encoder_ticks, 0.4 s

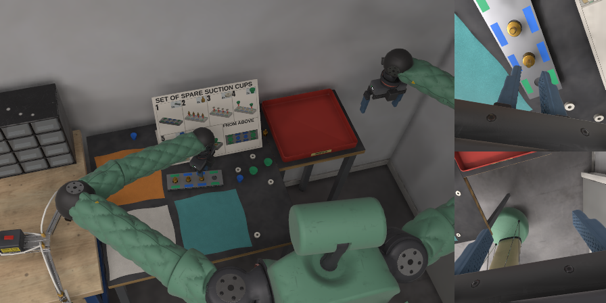R joints 133 74 -115 120 -73 98 -135, 599 -434 1269, 0 0 -100, 0 -100 0, 110. L joints 88 46 -104 113 82 -76 114, 697 166 930, 0 0 -100, 71 -70 1, 25. Torso joints 737. Base. Camera -329 409 2602, 54 -18 -82, -26 -96 4
3557,2891,739,3414,1222,3166,509,110,3049,2568,867,3332,2982,1182,3344,25,737,0,0,2048

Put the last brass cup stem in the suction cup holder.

3556,2891,739,3413,1222,3165,508,110,3064,2471,867,3310,2973,1130,3514,25,738,0,0,2048
